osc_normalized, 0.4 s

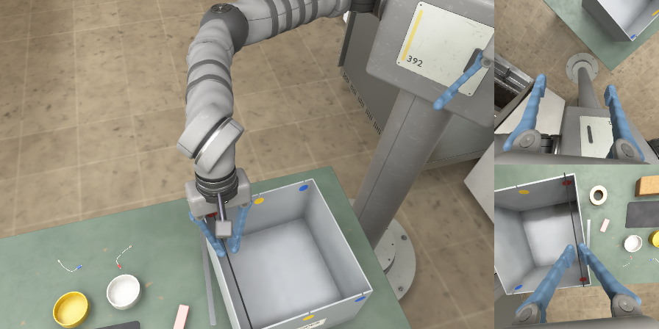R 676 -128 206, 11 17 -98, 84 -55 0, 7. L 316 125 402, 0 0 -100, -7 -100 0, 124. Camera 919 102 894, -48 -36 -80, -62 79 1

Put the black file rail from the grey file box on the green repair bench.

[0.000, -0.005, -0.125, 0.000, 0.000, 0.000, 0.87, 0.000, 0.000, 0.000, 0.000, 0.000, 0.000, -1.00]
